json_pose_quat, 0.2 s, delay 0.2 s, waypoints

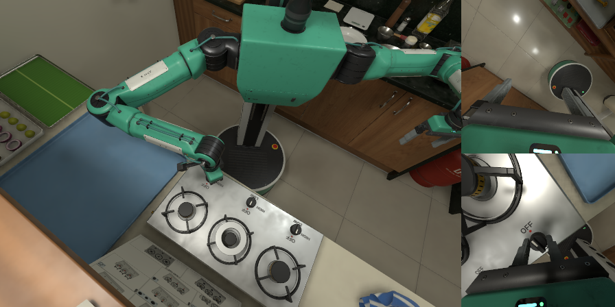R 443 -228 87, 0 -1 -100, -87 -49 1, 35. L 313 505 244, 0 0 -100, 0 -100 0, 110. Base. Camera 726 -186 833, -46 4 -89, -6 100 7
{"right": {"position": [0.443, -0.228, 0.087], "rotation": [0.006, 0.864, -0.503, 0.003], "gripper": 0.035}, "left": {"position": [0.313, 0.505, 0.244], "rotation": [0.000, -1.000, 0.000, 0.001], "gripper": 0.110}, "base": [0.000, 0.000, 0.000]}

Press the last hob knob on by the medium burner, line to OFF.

{"right": {"rotation": [0.003, 0.865, -0.502, -0.001], "gripper": 0.000}, "left": {"position": [0.312, 0.504, 0.245]}, "base": [0.000, 0.000, 0.001]}
